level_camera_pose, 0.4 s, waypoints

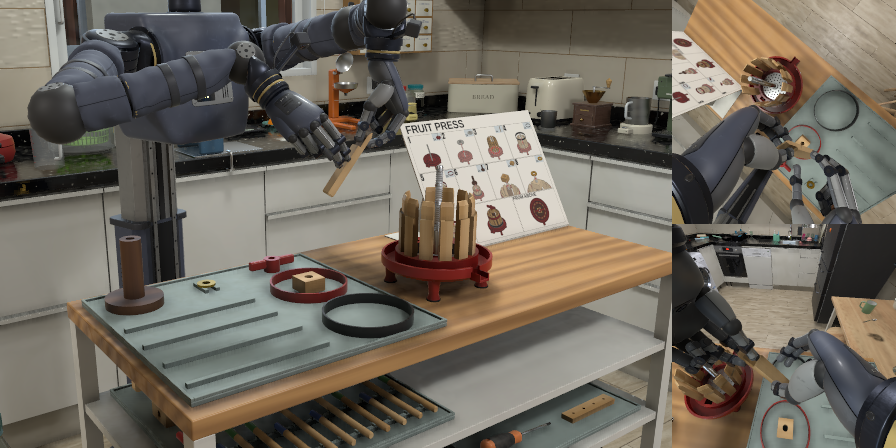R -1 234 1273, 52 82 24, 42 0 -91, 30, tips 14 24 124, 24 69 125, 6 69 125, -10 42 59, -22 41 53. L 50 208 1299, -58 77 -26, -70 -64 -31, 3, tips 15 -39 125, 22 -57 123, 4 -57 121, -10 -40 66, -21 -39 59. Base. Camera 499, 0 27 96, 100 0 0
R500559568552582524542500409030t500500500i500500500m500500500r500500500l500500500 L512552575442577474430436469003t500500500i500500500m500500500r500500500l500500500 B500500500

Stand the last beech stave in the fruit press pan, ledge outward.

R485549572529593521558500418031r500499505l501498506 L519548586451587492413451506000t500488496i500505498m500504498
